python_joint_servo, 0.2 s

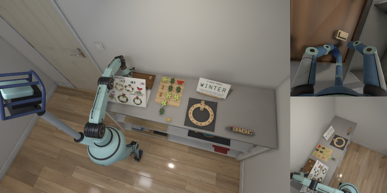R joints -6 71 39 -15 83 -158, 630 3 885, -24 -28 -93, -96 24 18, 38, tips 0 -23 147, 29 17 147, -20 13 148. Torso joints 316. Base. Camera -194 -640 2266, 41 27 -87, 27 -95 -17
arm.servo_j([-0.103, 1.234, 0.675, -0.264, 1.441, -2.751])
arm.gripper.move(0.038)
arm.move_thumb(0.000, -0.023, 0.147)
arm.move_index(0.029, 0.017, 0.147)
arm.move_middle(-0.020, 0.013, 0.148)
torso.move(0.316)
base.move(0.000, 0.000, 0.000)

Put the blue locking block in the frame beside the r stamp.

arm.servo_j([-0.099, 1.187, 0.697, -0.262, 1.463, -2.733])
arm.gripper.move(0.023)
arm.move_thumb(0.000, -0.016, 0.146)
arm.move_index(0.029, 0.016, 0.147)
arm.move_middle(-0.012, 0.002, 0.143)
